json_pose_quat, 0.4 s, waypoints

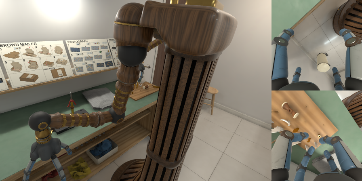R 495 -503 181, 1 2 -100, 18 98 2, 84, tips 0 -52 179, 24 0 179, 0 52 179, -25 0 179. L 305 548 68, 0 0 -100, 0 -100 0, 195, tips 0 110 179, 110 0 179, 0 -110 179, -110 0 179. Base. Camera -283 774 791, 47 -76 -45, -82 -56 10
{"right": {"position": [0.495, -0.503, 0.181], "rotation": [0.002, 0.092, 0.996, 0.012], "gripper": 0.084, "thumb": [0.000, -0.052, 0.179], "index": [0.024, 0.000, 0.179], "middle": [0.000, 0.052, 0.179], "ring": [-0.025, 0.000, 0.179]}, "left": {"position": [0.305, 0.548, 0.068], "rotation": [0.001, -1.000, 0.000, 0.001], "gripper": 0.195, "thumb": [0.000, 0.110, 0.179], "index": [0.110, 0.000, 0.179], "middle": [0.000, -0.110, 0.179], "ring": [-0.110, 0.000, 0.179]}, "base": [0.000, 0.000, 0.000]}

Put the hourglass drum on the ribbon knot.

{"right": {"position": [0.477, -0.640, 0.131], "rotation": [0.002, 0.087, 0.996, 0.004]}}
